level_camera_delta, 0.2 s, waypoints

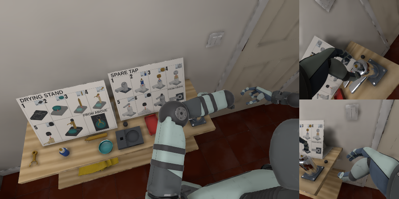R 486 740 503, -77 64 -8, -11 -1 99, 50, tips 13 8 104, 20 71 105, 5 71 105, -8 34 55. L 257 749 469, 0 100 0, 9 0 -100, 50, tips 13 -8 105, 20 -71 105, 5 -71 105, -8 -34 55. Base. Camera 909, -2 83 56, 100 3 0

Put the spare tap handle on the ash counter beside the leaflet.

R500500500500500500499t500500500i500500500m500500500r500500500 L500508501500500500495t500496500i500502500m500502500r500501501 B500500500
